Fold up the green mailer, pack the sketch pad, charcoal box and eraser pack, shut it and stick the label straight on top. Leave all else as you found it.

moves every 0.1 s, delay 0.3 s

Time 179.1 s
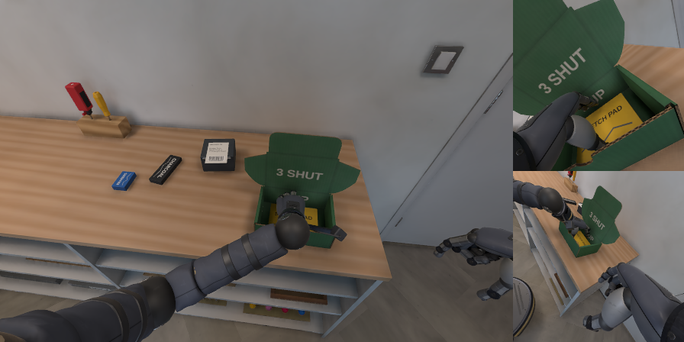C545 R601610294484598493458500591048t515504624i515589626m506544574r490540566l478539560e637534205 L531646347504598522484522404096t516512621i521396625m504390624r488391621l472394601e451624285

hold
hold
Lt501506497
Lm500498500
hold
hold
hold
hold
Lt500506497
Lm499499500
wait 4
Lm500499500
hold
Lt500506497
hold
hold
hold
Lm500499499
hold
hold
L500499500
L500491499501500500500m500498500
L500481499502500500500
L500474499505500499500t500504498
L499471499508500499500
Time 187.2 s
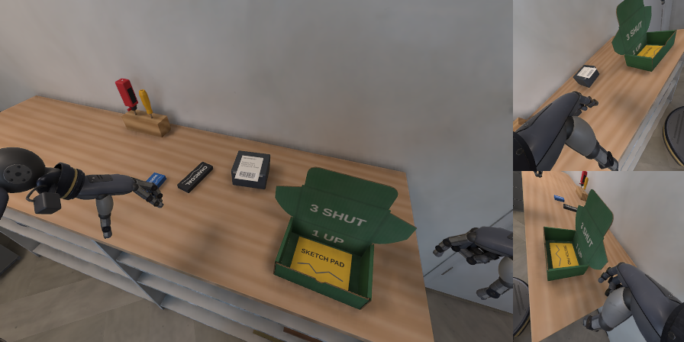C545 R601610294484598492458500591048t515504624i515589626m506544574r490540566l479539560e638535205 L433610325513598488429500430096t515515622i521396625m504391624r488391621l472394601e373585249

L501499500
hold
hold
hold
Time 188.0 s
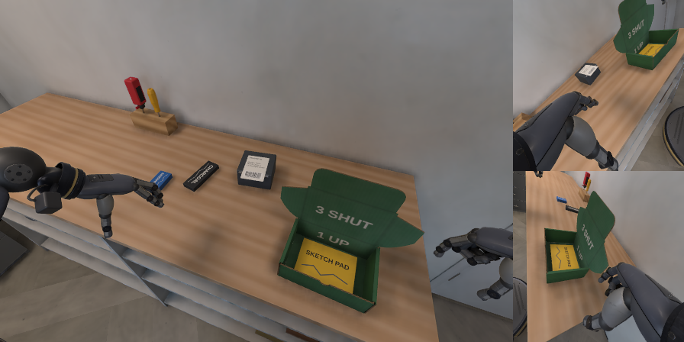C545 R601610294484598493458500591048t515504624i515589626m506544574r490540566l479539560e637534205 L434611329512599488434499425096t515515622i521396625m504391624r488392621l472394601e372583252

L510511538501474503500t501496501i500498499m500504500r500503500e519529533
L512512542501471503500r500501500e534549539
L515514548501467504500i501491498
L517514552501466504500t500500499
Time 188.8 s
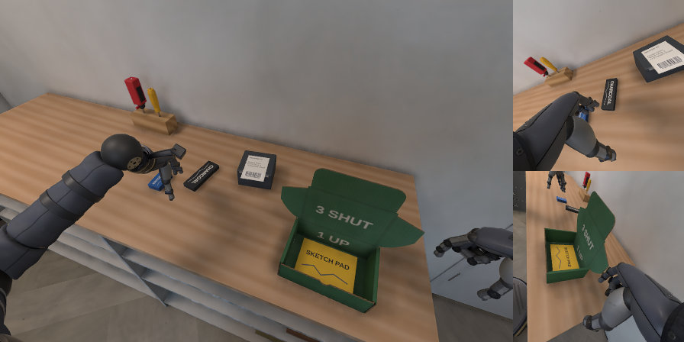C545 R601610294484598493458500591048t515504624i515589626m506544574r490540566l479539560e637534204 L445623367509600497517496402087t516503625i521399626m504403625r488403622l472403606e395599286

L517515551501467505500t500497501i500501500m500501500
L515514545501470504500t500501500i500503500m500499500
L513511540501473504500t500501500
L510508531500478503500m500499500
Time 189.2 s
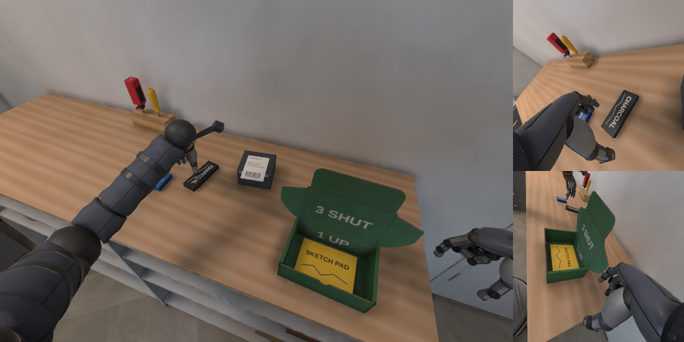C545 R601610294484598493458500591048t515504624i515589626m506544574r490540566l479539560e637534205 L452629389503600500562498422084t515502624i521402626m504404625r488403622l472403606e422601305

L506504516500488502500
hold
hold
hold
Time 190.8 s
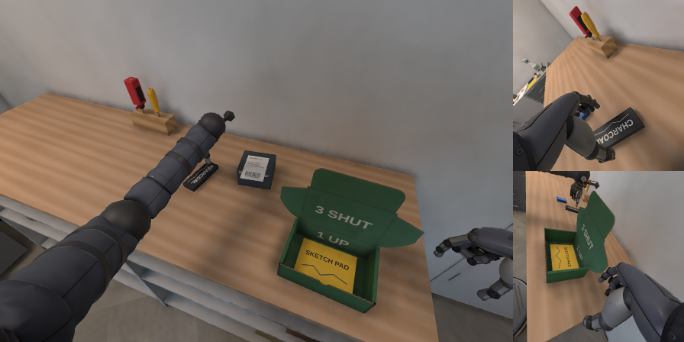C545 R601610294484598493458500591048t515504624i515589626m506544574r490540566l479539560e637534205 L452636398499600500585501447078t515499624i521407626m504406625r488406622l473413608e437598312

L501519501t500495500m500505500r500504500l500506500
L501515500t500495500i500504500m500505500r500505500l500505500
L500508500t500496500i500504500m500505500r500505500l500506500
Lt500496500i500504500m500505500r500505500l500506500
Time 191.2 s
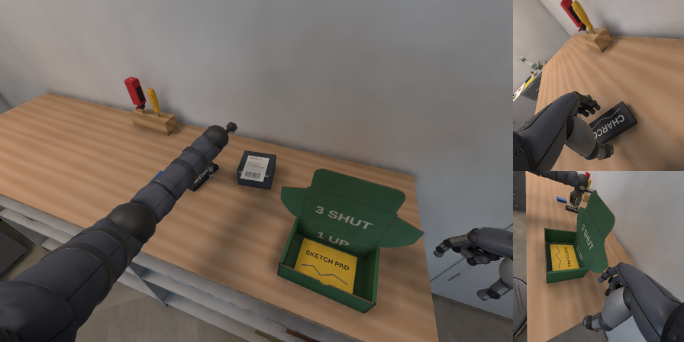C545 R601610294484598493458500591048t515504624i515589626m506544574r490540566l479539560e637534204 L453647399499600500585501447067t515494624i521411626m504412625r488410622l473422609e440599312

Lt500496500i500504500m500505500r500505500l500505500
L500500500500499500500t500496500i500504500m500505500r500505500l500505500
Lt500496500i500504500m500505500r500505500l500505500
Lt500496500i500504500m500505500r500505500l500505500
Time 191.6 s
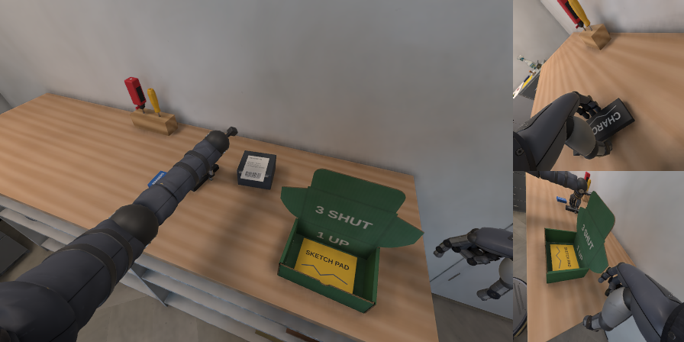C545 R601610294484598493458500591048t515504624i515589626m506544574r490540566l479539560e637534205 L453649399499600500585501447056t515489624i521416626m504419625r488417622l472429609e441599311

Lt500496500i500505500m500505500r500505500l500505500
Lt500501500i500505500m500500499r500505500l500505500
Li500505500r500505500l500505500
L499499500i500506500m500499500r499500500l500505500
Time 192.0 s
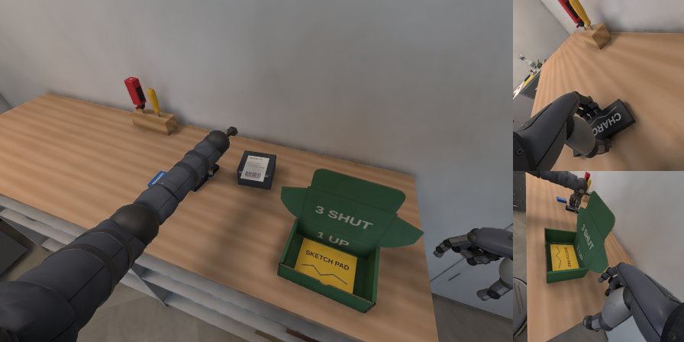C545 R601610294484598493458500591048t515504624i515589626m506544574r490540566l479539560e637534205 L453649399499600500585501448048t515486624i521421626m504423626r488423622l472435609e441599312

L499495500t500499500i500506500r500499500l500505500
L500489499t500493499i500501499m500501500r500501500l500487500
L500481500t501487499i500503499m500502500
L500475500t501482498i500506498m500504499r500503499
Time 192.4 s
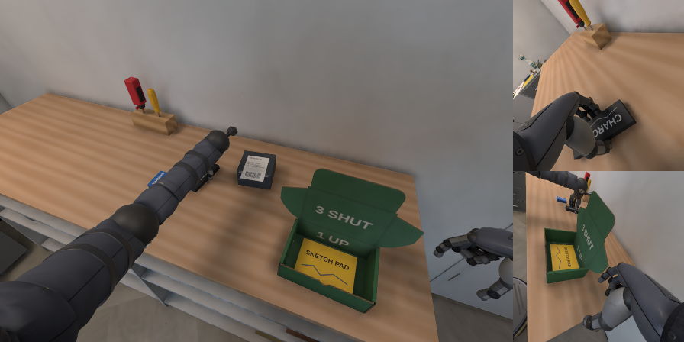C545 R601610294484598493458500591048t515504624i515589626m506544574r490540566l479539560e637534205 L453648399499600500585501448049t515488625i521426626m504422625r487425622l472442609e441599312

L500471500i500509498
L500472500t500484498i500511498m500504499l501501500
L500481500
hold
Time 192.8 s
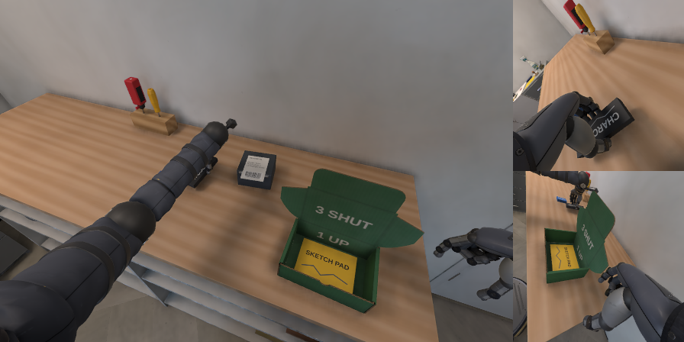C545 R601610294484598493458500591048t515504624i515589626m506544574r490540566l479539560e637534205 L453639399499600501585501448045t516484624i521425625m504424625r487425622l472427609e439597313

hold
hold
R493490493 L496495485500512500500
R486480486 L492489469500523500500e451519475
R487473487 L486486457500529500500e439517467
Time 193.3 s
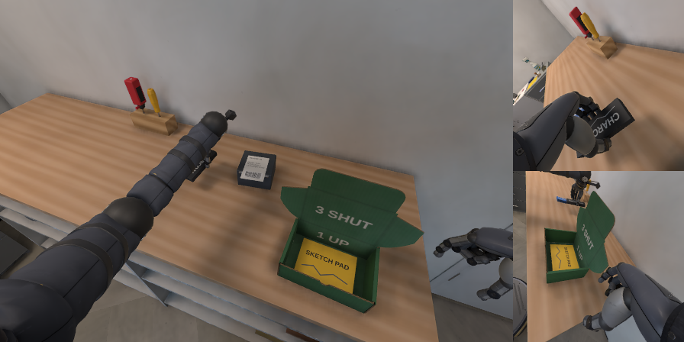C545 R601610294484598493458500591048t515504624i515589626m506544574r490540566l479539560e637534205 L453634399499600500585501448045t515485625i521425625m504425625r487425621l473429609e438596313

R496469498 L485484453500533499500e438509464
R508468509 L487484452499535500500e438501461
R516470517 L489484452499536500500
R515477516 L489484452499536500500
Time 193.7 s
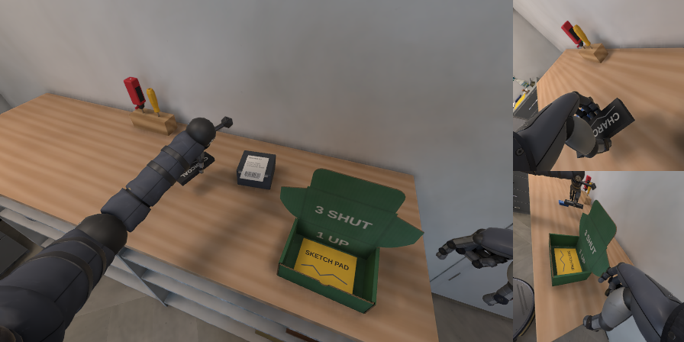C545 R597601290484598493458500591048t515504624i515589626m506544574r490540566l479539560e635528200 L450629386499600501564501423045t515485625i521425625m504425625r487425621l473429609e416603301

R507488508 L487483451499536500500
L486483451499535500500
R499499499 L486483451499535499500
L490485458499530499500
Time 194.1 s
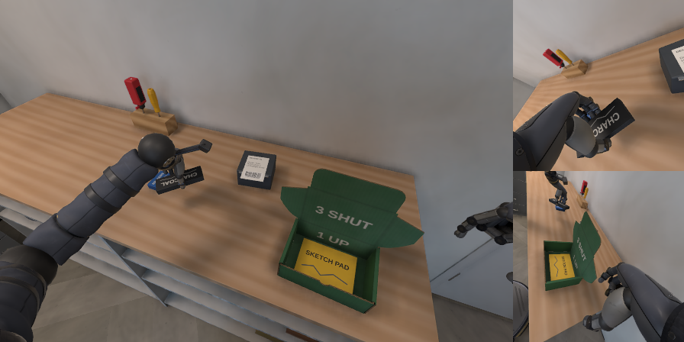C545 R601590296484598493458500591048t515504624i515589626m506544574r490540566l479539560e635531201 L444623365499600501517501401045t515485625i521425625m504425625r487425621l473429609e390597283

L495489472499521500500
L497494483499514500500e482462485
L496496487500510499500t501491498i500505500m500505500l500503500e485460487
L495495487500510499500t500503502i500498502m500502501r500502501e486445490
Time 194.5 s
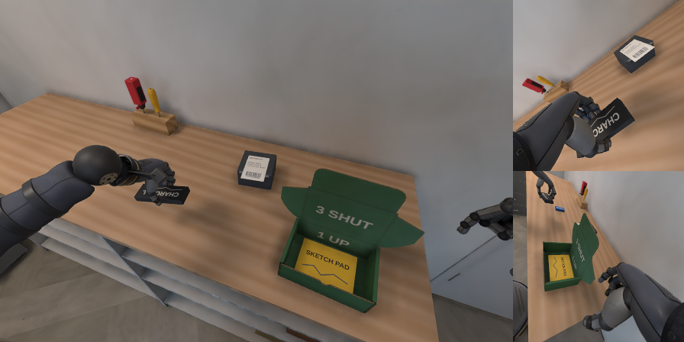C545 R602590296484598493458500591048t515504624i515589626m506544574r490540566l479539560e636531202 L440616347499600501471501404036t515479624i521429625m504426625r488427621l473429609e374578268

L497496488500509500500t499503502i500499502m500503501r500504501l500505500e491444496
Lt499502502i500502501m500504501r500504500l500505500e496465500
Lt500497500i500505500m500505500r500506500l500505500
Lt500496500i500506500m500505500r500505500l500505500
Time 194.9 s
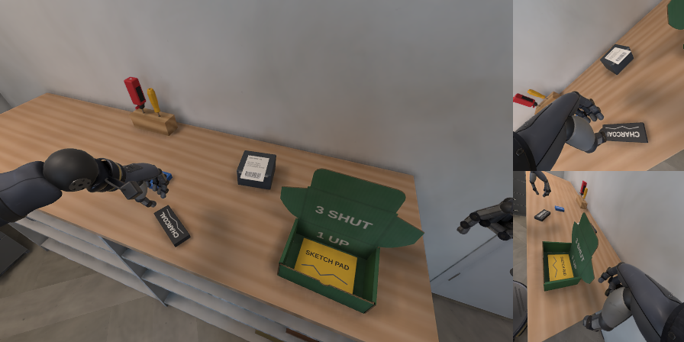C545 R602590296484598492458500591048t515504624i515589626m506544574r490540566l479539560e636531201 L438614341500600501456501410022t516470623i521435625m504430625r488428622l473432609e368557264

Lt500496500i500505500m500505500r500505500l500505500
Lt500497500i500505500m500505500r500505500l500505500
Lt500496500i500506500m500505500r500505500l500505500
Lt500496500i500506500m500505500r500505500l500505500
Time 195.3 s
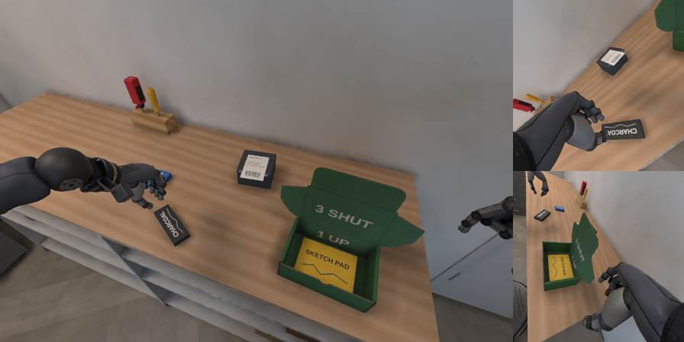C545 R602589296484598493458500591048t515504624i515589626m506544574r490540566l479539560e635531201 L438613340500600501454501411016t515468624i521439626m504435625r488435622l473438609e368553264

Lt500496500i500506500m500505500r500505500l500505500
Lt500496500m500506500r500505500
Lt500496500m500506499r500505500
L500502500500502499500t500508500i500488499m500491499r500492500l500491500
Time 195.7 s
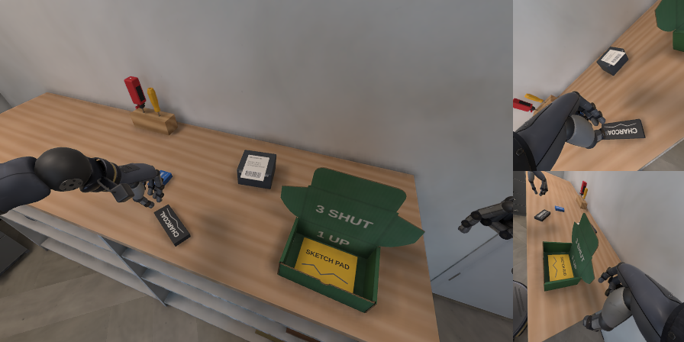C545 R602589296484598493458500591048t515504624i515589626m506544574r490540566l479539560e635531201 L438613340500600501454501411005t515464624i521446626m504442626r488441622l472444609e368554265

L500507502499504498500t500518500i501480500m500483500r500482500l500479500
L499511503498506497500t500525500i500469500m500474500r500476500l499477501
L499512504498507497500t500527500i500472500m500474501r500476500l500473499
L498511503498507497500t500526500i499475499m500474500r500475500l500478497
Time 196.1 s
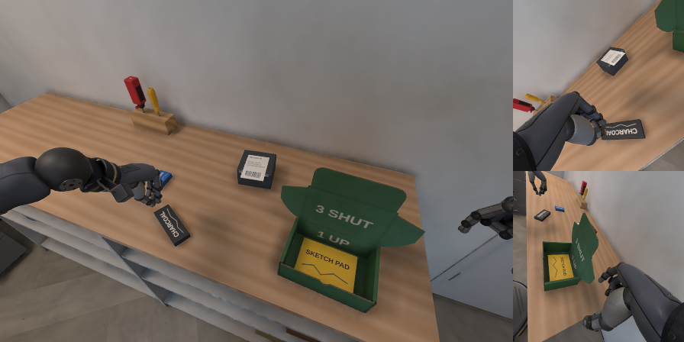C545 R602589296484598493458500591048t515504624i515589626m506544574r490540566l479539560e635531202 L438614340500600501453501412007t515465624i521444626m504442625r487441622l472442609e368555264

L500511503498507496500l501485497
L500511503499506497500r500490499l501493498
L500511503499506497500l501497499
L499512504498507497500l500497499
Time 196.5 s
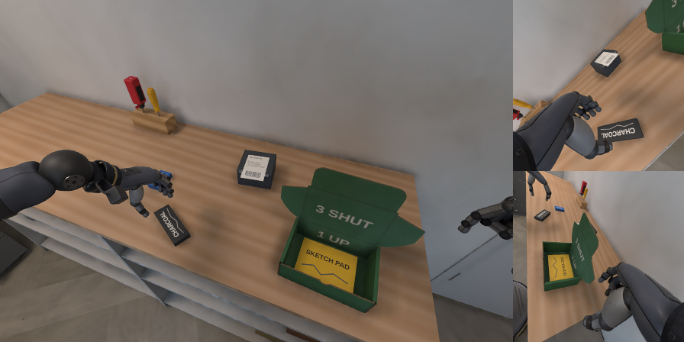C545 R602589296484598493458500591048t515504624i515589626m506544574r490540566l479539560e636531201 L438619342505600497444501417074t515497625i521408626m504409626r487409622l472410608e369563264

L499512504498507497500
L499512503498507497500
L499511503498506496500
L500511503498506496500
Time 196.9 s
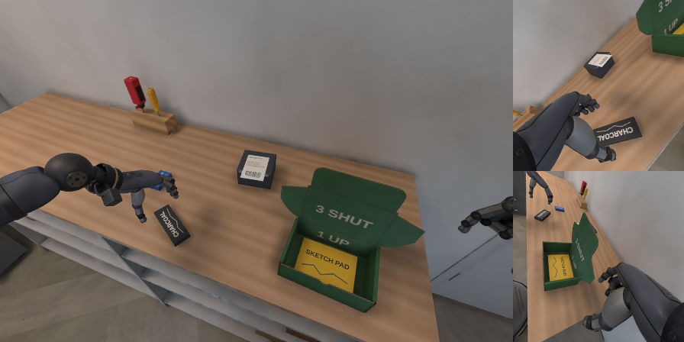C545 R602589296484598493458500591048t515504624i515589626m506544574r490540566l479539560e635531201 L438624343510599494436501423084t515503625i521404625m504404625r487403621l472404606e370571264

L500511503499507497500
L499512503499507497500
L499512504498506497500
L500509503498505497500
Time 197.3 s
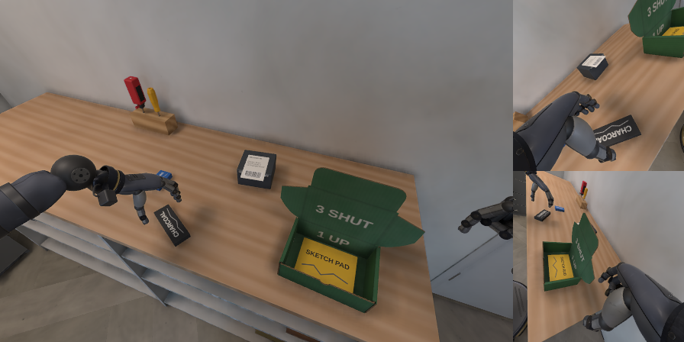C545 R602589296484598493458500591048t515504624i515589626m506544574r490540566l479539560e635531201 L438629344514599490429503429084t515503625i521404625m504404625r487403621l472403606e373578266

hold
hold
hold
hold
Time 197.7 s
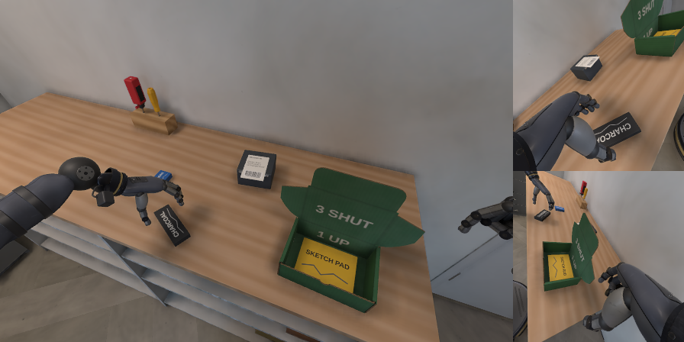C545 R602589296484598493458500591048t515504624i515589626m506544574r490540566l479539560e635531201 L438633345517598487424505436084t515503625i521404625m504404625r487403621l472403606e375583267

L500514500t500497500i500505500m500504500r500505500l500503501
L501527500t500496500i500506500m500505500l500504502
L501530499i500506500m500505500r500506500l500503501
L501524500t499496500i500506500m500505500r500505500l500506502
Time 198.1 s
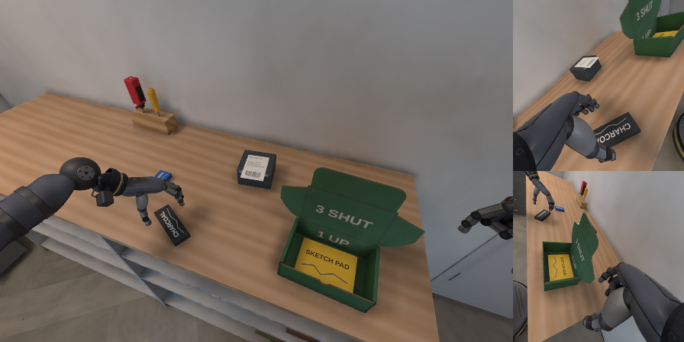C545 R602589296484598493458500591048t515504624i515589626m506544574r490540566l479539560e635531202 L438633346517598487424505436084t515503625i521404625m504404625r487403621l472403606e376584267

L501519499i500506500m500505500r500505500l500509502
L500515499t500497500i500506500m500505500r500505500l500509501
L500508500t500497500i500506500m500505500r500505500
L500503500t500497500i500505500m500505500r500505500l500504500
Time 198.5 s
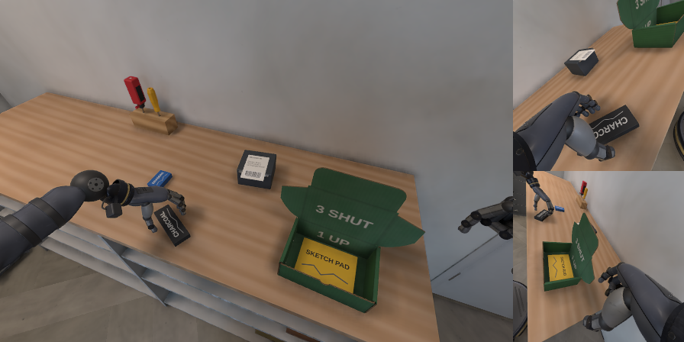C545 R602589296484598493458500591048t515504624i515589626m506544574r490540566l479539560e635531201 L438645345517598487424505436071t515498625i521413625m504411625r487411621l472409608e378590266

Lt500497500i500505500m500505500r500505500l500505500
Lt500496500i500505500m500505500r500505500l500505500
Li501505500m500505500r500505500l500505500
Lt500496500i501505500m500505500r500505500l500505500
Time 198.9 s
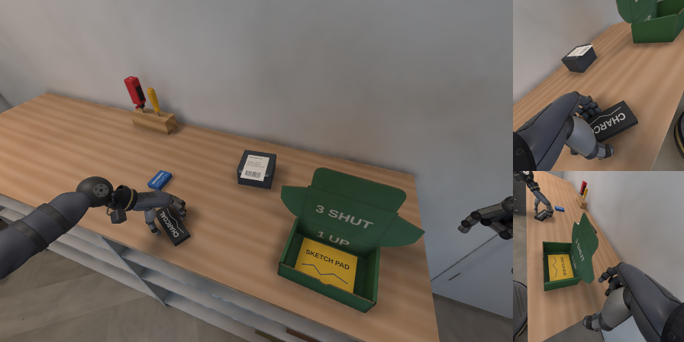C545 R602589296484598493458500591048t515504624i515589626m506544574r490540566l479539560e635531201 L438648345517598487424505436061t515495625i520420625m504417625r488417621l472418609e379591266

Lt500496500i500505500m500505500r500505500l500505500
Lt500495500i500504500m500505500r500505500l500505500
Lt500495500i500504500m500505500r500505500l500505500
L500499500t500499500i500499500m500505500r500505500l500505500
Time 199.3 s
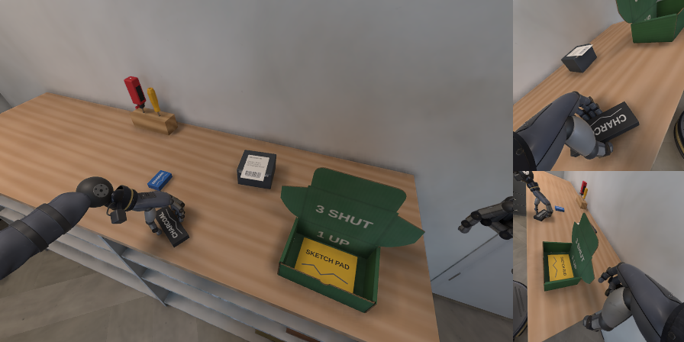C545 R602589296484598493458500591048t515504624i515589626m506544574r490540566l479539560e635531201 L438648345517598487424505436052t515491625i521426625m504423625r488423621l472425609e379591266

L500495500m500505500r500505500l501500500
L500489500t500496500i500502500m500500499r500505500l501500500
L500481500t500489499i500505499m500500499r500501500l501501500
L500475500t500483498i500508499m500501499r500501500l500501500
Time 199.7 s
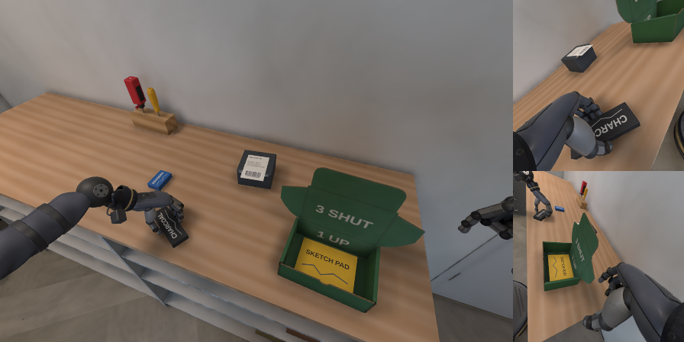C545 R602589296484598493458500591048t515504624i515589626m506544574r490540566l479539560e635531201 L438648345517598487424505436048t516491625i521427625m504429626r488429621l472430609e379591266

L500471501t500482498m500503499r500502499
L500471500t499483498i499509498m500505499l500501500
L500481500
hold
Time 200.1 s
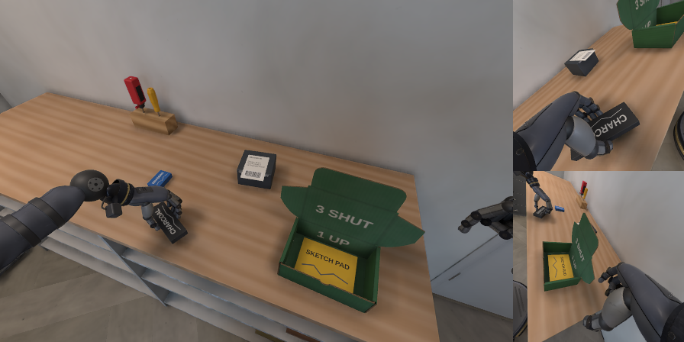C545 R602589296484598493458500591048t515504624i515589626m506544574r490540566l479539560e635531201 L438639345517598487424505435045t516488624i521428625m504428625r487430622l473430609e376586267

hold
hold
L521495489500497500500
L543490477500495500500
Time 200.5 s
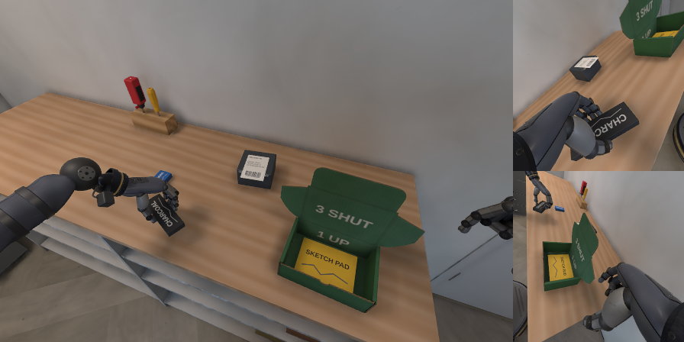C545 R602589296484598493458500591048t515504624i515589626m506544574r490540566l479539560e635531201 L438633345517598487424505435044t516488624i520428625m504429625r487430621l473430609e375583267

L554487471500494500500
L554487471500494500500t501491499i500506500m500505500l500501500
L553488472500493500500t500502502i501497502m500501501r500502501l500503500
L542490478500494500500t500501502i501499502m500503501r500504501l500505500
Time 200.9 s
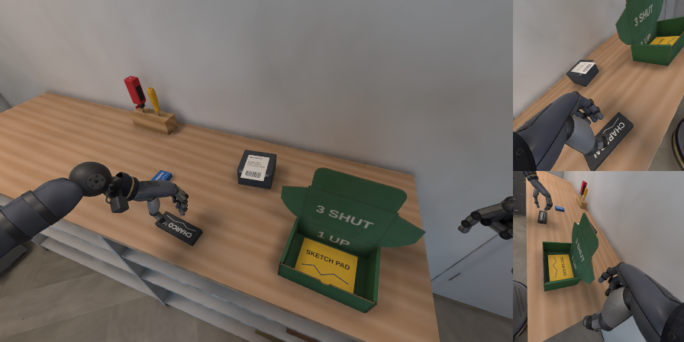C545 R602589296484598493458500591048t515504624i515589626m506544574r490540566l479539560e635531202 L453630338518598488428504431024t515473623i520437623m504433624r487432621l473431609e375583267

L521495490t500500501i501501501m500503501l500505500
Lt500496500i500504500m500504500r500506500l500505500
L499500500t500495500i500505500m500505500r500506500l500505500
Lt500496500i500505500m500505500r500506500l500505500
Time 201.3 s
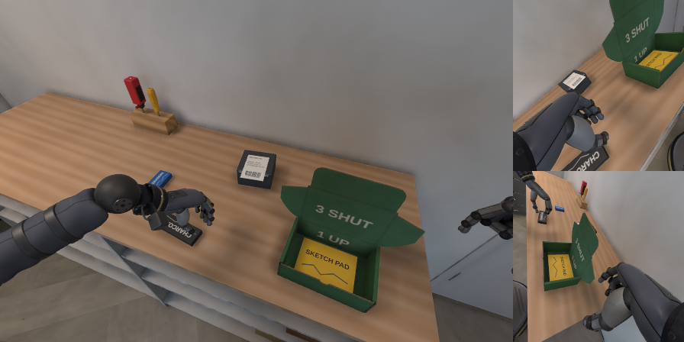C545 R602589296484598492458500591048t515504624i515589626m506544574r490540566l479539560e635531201 L469626329518598490433504426021t515473624i521437625m504436625r487435622l473435609e379590270

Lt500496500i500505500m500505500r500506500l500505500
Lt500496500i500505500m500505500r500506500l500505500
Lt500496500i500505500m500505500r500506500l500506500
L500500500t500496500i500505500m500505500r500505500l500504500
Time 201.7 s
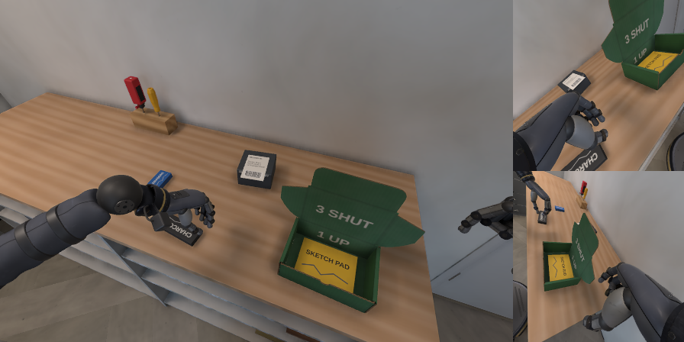C545 R602589296484598493458500591048t515504624i515589626m506544574r490540566l479539560e635531201 L469626329518598489433504426010t515468624i521443625m504442625r487442622l473442609e380590270

Lt499500500i500501500m500499500r500498500l500499500
L496501502500499500500t499509500i500485500m500486500r501488499l500485500
L490503505500497500500t500518500i500480500m500481500r500476500l500478500
L486504507500496500500t500524500i500472500m500474500r500476500l500475500
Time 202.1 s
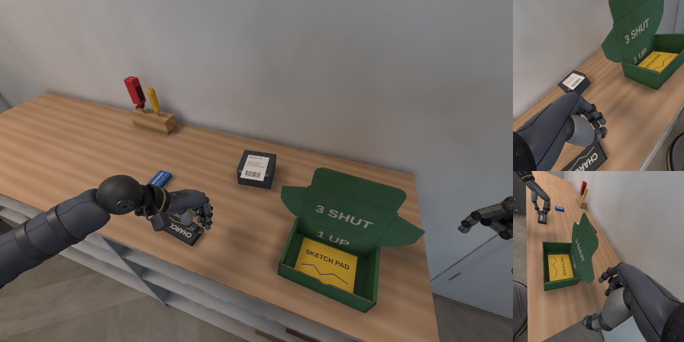C545 R602589296484598493458500591048t515504624i515589626m506544574r490540566l479539560e635531201 L469626329518598489433504426001t515463624i521448626m504447625r487448622l472446609e380590270

L485504507500496500500t500527500i500472500m500474500r500475501l498474498
L485504508500496500500t500523500i500476500m500479501r500476499l500480497
L485504508500496500500i500486499m500485499r500483499l501489497
L486504507500496500500m500492499l502496499
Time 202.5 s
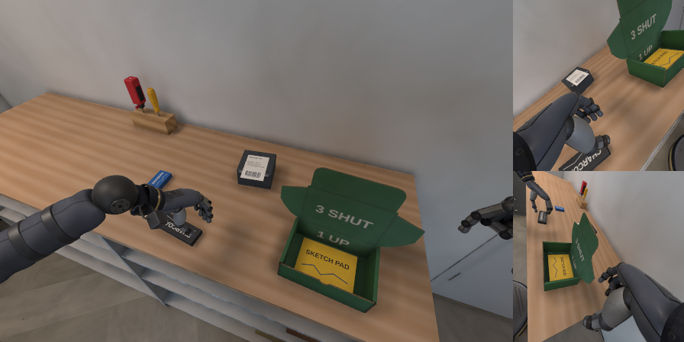C545 R602589296484598493458500591048t515504624i515589626m506544574r490540566l479539560e635531201 L464627331519598490437504423055t515488625i521418626m504419626r487420622l472417610e377587268

L485504507500496500500l501498499
L485504508500496500500
L485505508500496500500l499498499
L485504508500496500500l500499500
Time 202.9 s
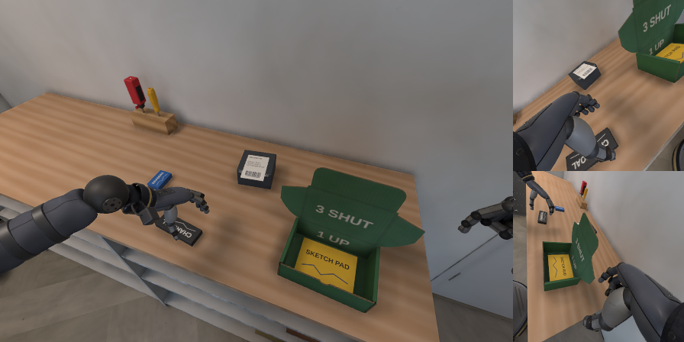C545 R602589296484598493458500591048t515504624i515589626m506544574r490540566l479539560e635531201 L458629335520598491441505419083t515503625i521404625m504404625r487403621l473405607e375584265

L486504507500496500500
L486504507500496500500l500499500
L486504507501496500500
L485504507501496500500
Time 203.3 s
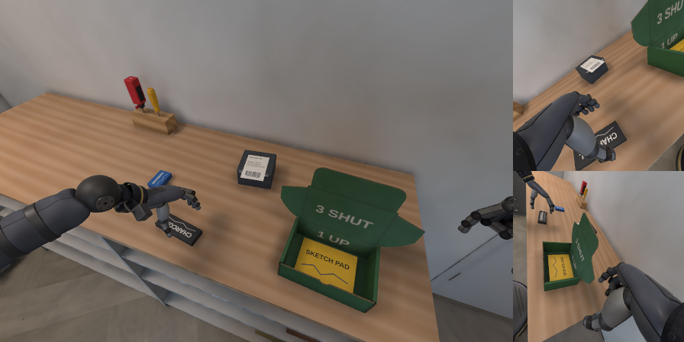C545 R602589296484598493458500591048t515504624i515589626m506544574r490540566l479539560e635531201 L452631338520598492446504416084t515503625i521404625m504404625r487403621l473403606e373581264

L485504507500496500500
L490503505
L496502503500499500500
hold
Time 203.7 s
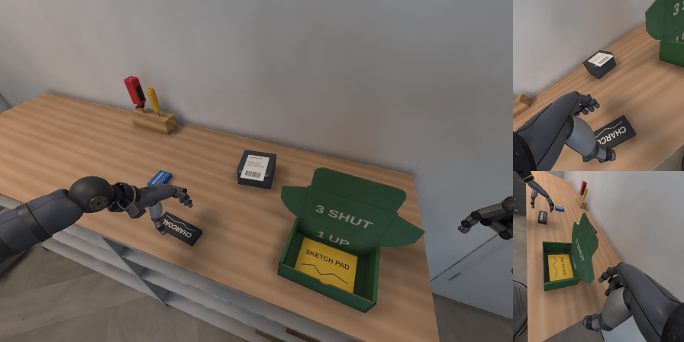C545 R602589296484598493458500591048t515504624i515589626m506544574r490540566l479539560e635531201 L445633341521598494451505413084t515503625i521404625m504404625r487403621l472403606e372578262

hold
hold
hold
hold
L500499500
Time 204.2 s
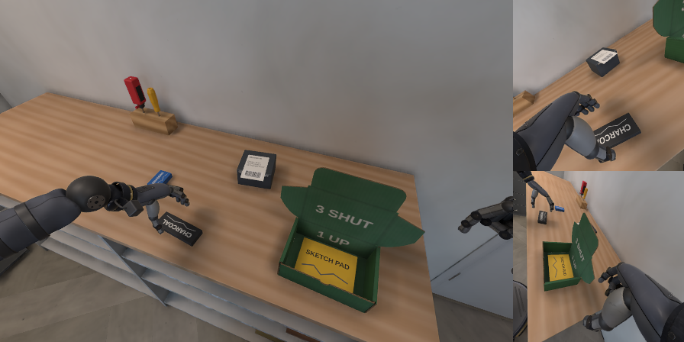C545 R602589296484598493458500591048t515504624i515589626m506544574r490540566l479539560e635531201 L444633342521598494452505412084t515503625i521404625m504404625r487403621l472403606e372578262

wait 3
L500515499t500496500i500506500m500506500r500506500l500504502
L500528499
L500531499t500496500i500506500m500506500r500506500l500504502
L500525500t500496499i500506500m500505500r500506500l500504501
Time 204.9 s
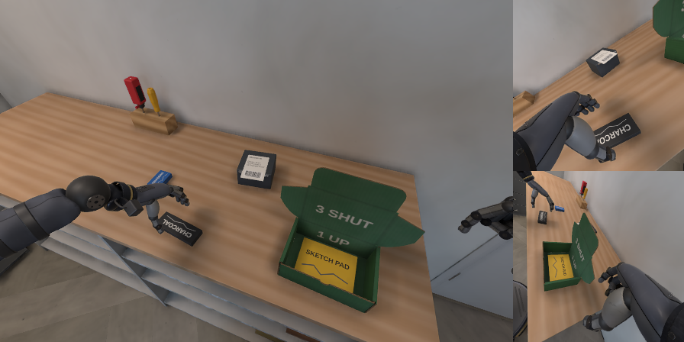C545 R602589296484598493458500591048t515504624i515589626m506544574r490540566l479539560e635531202 L444635342521598494452505412082t515502625i521405625m504405625r487404621l472404607e372579262

L500520500i500506500m500505500r500505500l500504501
L500515500t500496500i500506500m500505500r500505500l500505501
L500508500t500494500i500506500m500505500r500505500l499502500
Lt500494500i500505500m500505500r500505500l499500499
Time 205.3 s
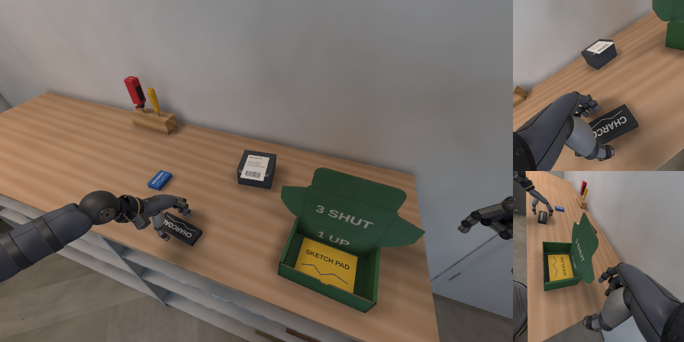C545 R602589296484598493458500591048t515504624i515589626m506544574r490540566l479539560e635531201 L445646342521598494452505412068t515496624i521414625m504413625r487413621l473412610e375586261

Lt500494500i500505500m500505500r500505500l499497498
L500501500t500494500i500505500m500505500r500505500l499497498
Lt500494500i500505500m500505500r500505500l499496498
Li500505500m500505500r500505500l499492498
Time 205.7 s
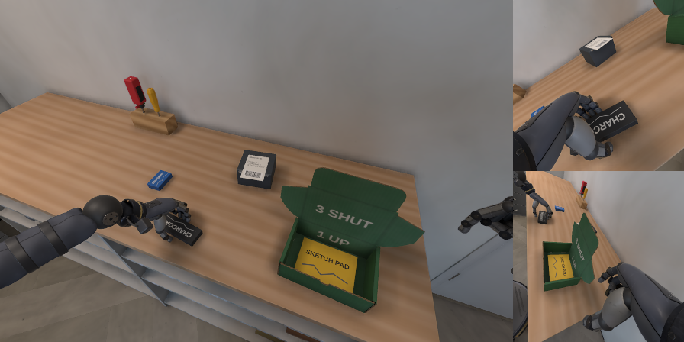C545 R602589296484598493458500591048t515504624i515589626m506544574r490540566l479539560e635531202 L444648342521598494452505412056t515491624i521421625m504419625r487419621l473418611e375587261

Lt499495500i500505500m500505500r500505500
Lt499500500i500499500m500504500r500505500
Lm500505500r500505500
Lt500494500i500503500m499500500r501500500
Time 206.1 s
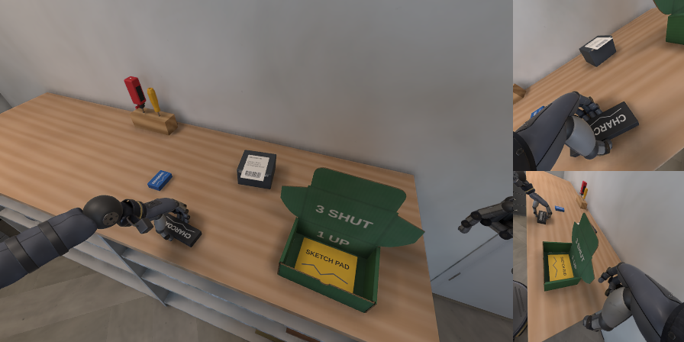C545 R602589296484598493458500591048t515504624i515589626m506544574r490540566l479539560e635531202 L444648342521598494452505412048t516488624i521425625m504425625r487425621l473412610e375587261

Lt500485499i500508499m500501499r500501500
L500500500t501477497i499511498m500503499r500502500
L500496500t501478497i499510498m501505499l500501500
L500491500t501478497i499512498m500506499r500503499
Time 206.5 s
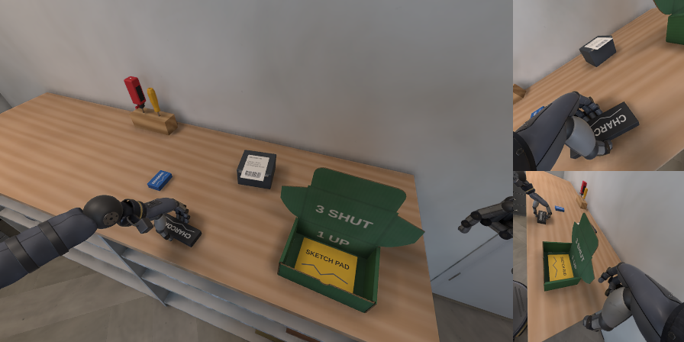C545 R602589296484598493458500591048t515504624i515589626m506544574r490540566l479539560e635531202 L444648342521598494452505412046t516488624i521426625m504426625r488426622l472410609e375587261

L500484500r500504499
L500479500t500479496l500502500
L500476500
L500477500
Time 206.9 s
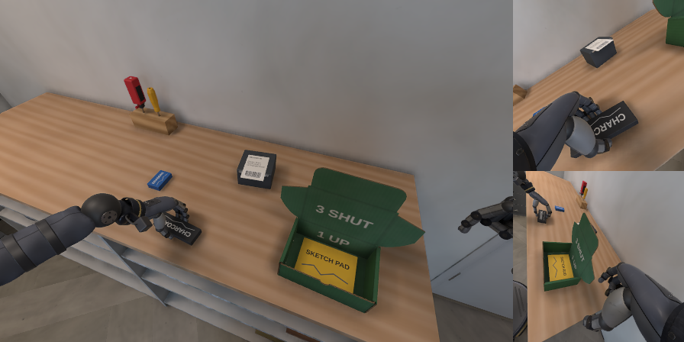C545 R602589296484598492458500591048t515504624i515589626m506544574r490540566l479539560e635531201 L445645342521598494452505412044t516485625i521426626m504426625r487427622l472411609e374585261

L500485500
Ll500502500
L500499500
hold
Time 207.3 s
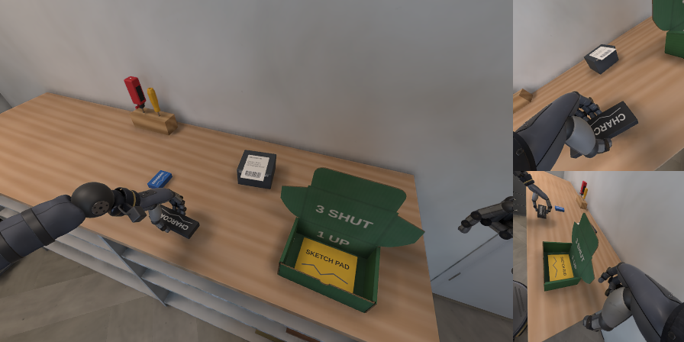C545 R602589296484598493458500591048t515504624i515589626m506544574r490540566l479539560e635531201 L444636342521598494452505412044t516485625i521426626m503426625r487427622l472413609e372580262

L500500500
Lt499480496l500501500
L507494496
L519484488
L528476482500499501500t499479496l500502500
L531473480
